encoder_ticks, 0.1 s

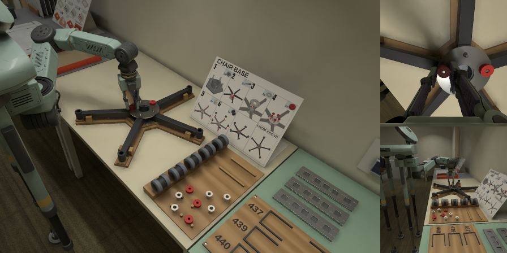R joints -64 107 75 129 68 91 -137, 575 -28 82, 0 0 -100, 94 -35 0, 27. Torso joints 530. Base. Camera 40 -884 828, 55 51 -66, 71 -70 6
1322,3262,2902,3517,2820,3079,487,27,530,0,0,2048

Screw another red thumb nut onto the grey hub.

1338,3212,2882,3518,2844,3125,790,19,531,0,0,2048
